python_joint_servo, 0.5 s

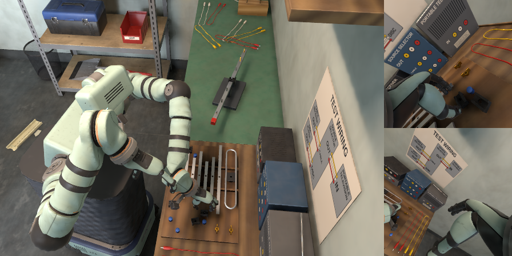R joints 142 80 -56 89 159 -152 107, 483 -266 454, 0 0 -100, 100 0 0, 81, tips 13 -10 103, 18 89 104, 3 90 105. L joints 139 16 -112 83 109 -79 135, 571 -99 54, -1 0 -100, -97 -25 1, 36, tips 13 -15 104, 17 -64 106, 4 -64 105. Torso joints 93. Base. Camera 700 -634 1134, -20 62 -76, 95 30 -1
right.servo_j([2.476, 1.391, -0.970, 1.558, 2.772, -2.653, 1.870])
right.gripper.move(0.081)
right.move_thumb(0.013, -0.010, 0.103)
right.move_index(0.018, 0.089, 0.104)
right.move_middle(0.003, 0.090, 0.105)
left.servo_j([2.435, 0.281, -1.949, 1.456, 1.900, -1.380, 2.350])
left.gripper.move(0.036)
left.move_thumb(0.013, -0.015, 0.104)
left.move_index(0.017, -0.064, 0.106)
left.move_middle(0.004, -0.064, 0.105)
torso.move(0.093)
base.move(0.000, 0.000, 0.000)

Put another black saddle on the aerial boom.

right.servo_j([2.477, 1.392, -0.971, 1.559, 2.773, -2.653, 1.871])
left.servo_j([2.385, 0.235, -1.970, 1.426, 1.848, -1.354, 2.379])
left.move_thumb(0.012, -0.015, 0.105)
left.move_index(0.017, -0.063, 0.105)
